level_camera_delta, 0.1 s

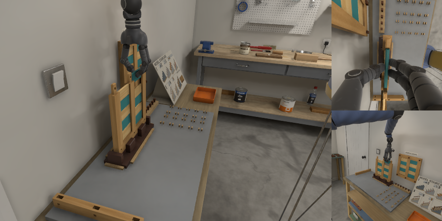R -116 294 909, 4 100 0, 96 -4 -29, 4, tips 0 -14 176, 15 12 178, -15 12 178. Base. Camera 637, 2 46 89, 100 -4 0

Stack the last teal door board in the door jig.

R501522500500500500496t500505498i500495498m500497499 B500500500
